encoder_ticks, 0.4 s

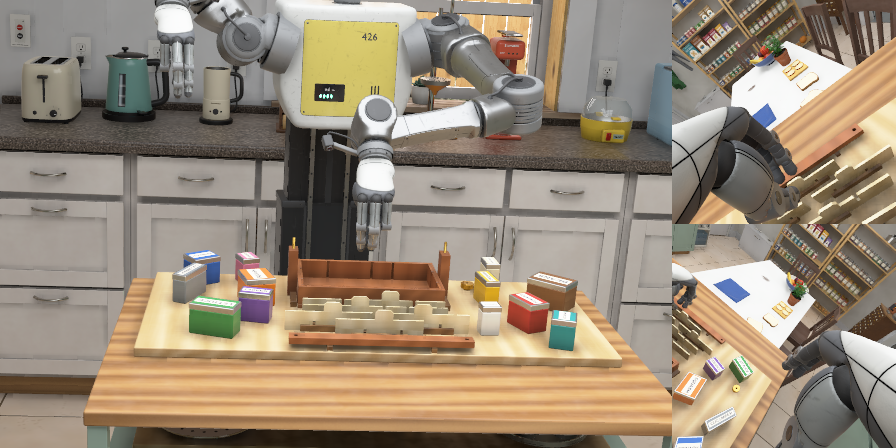R joints 15 140 -16 140 92 -29 57, 475 -393 413, 0 0 -100, 100 0 0, 104, tips 9 -10 133, 26 112 135, 7 113 135, -11 43 71. L joints 76 24 -80 92 37 -74 85, 707 -76 176, 6 0 -100, -99 13 -6, 11, tips 16 -37 133, 25 -65 135, 7 -64 134, -11 -44 70. Torso joints 827. Base. Camera 2474 -485 715, -94 19 -27, 18 98 5
2218,3645,1866,3645,3100,1715,2694,104,9,-10,133,26,112,135,7,113,135,-11,43,71,2910,2322,1135,3094,2468,1204,3012,11,16,-37,133,25,-65,135,7,-64,134,-11,-44,70,827,0,0,2048

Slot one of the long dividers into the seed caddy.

2217,3644,1865,3645,3096,1717,2697,104,9,-10,133,26,112,135,7,113,135,-11,43,72,2863,2297,1097,3045,2410,1255,3032,15,16,-34,133,25,-66,135,7,-66,135,-10,-44,72,828,0,0,2048
